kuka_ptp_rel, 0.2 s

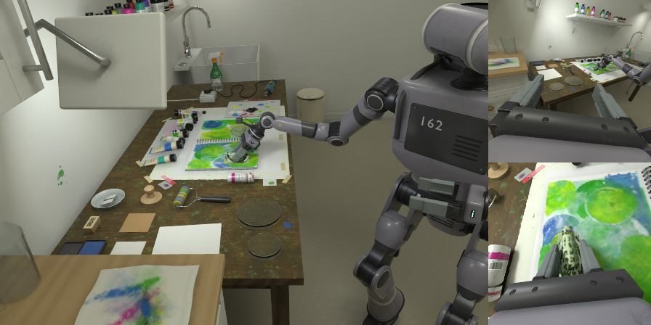R joints -15 38 56 83 -136 61 -13, 300 -752 792, 56 -42 -71, -59 -80 0, 39. L joints 19 20 -10 128 -97 65 -36, 392 54 1035, 27 -96 -7, -96 -26 -12, 94. Torso joints 321. Camera 1115 326 1547, -54 -67 -51, -75 66 -8

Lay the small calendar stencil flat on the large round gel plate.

R: PTP_REL {A1 -0.33, A2 0.67, A3 0.57, A4 1.30, A5 0.19, A6 1.58, A7 1.03}
R: GRIP(37.7)
L: PTP_REL {A1 -0.14, A2 0.07, A3 0.18, A4 0.08, A5 0.19, A6 0.00, A7 -0.10}
